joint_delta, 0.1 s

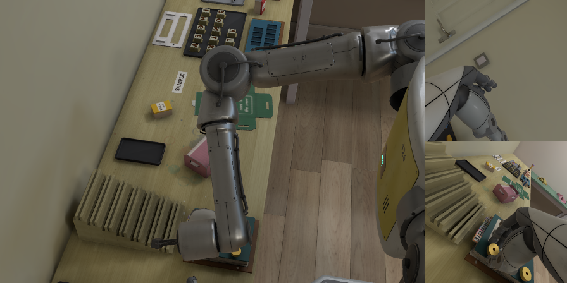R joints 85 10 -101 97 88 -99 -166, 491 32 50, 0 0 -100, 4 -100 0, 20, tips 15 32 134, 25 68 135, 7 67 135, -10 44 71. L joints 2 94 -47 139 -59 -67 -139, 486 332 371, 79 -60 12, -61 -79 -2, 104, tips 9 10 133, 25 -112 135, 6 -113 135, -11 -113 131. Torso joints 773. Base. Camera 360 665 1176, 10 -64 -76, -98 -17 1

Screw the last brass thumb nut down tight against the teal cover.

R489499523465543491554482t502520494i498492497m499492496r500500498 Lt500500500 B500500500
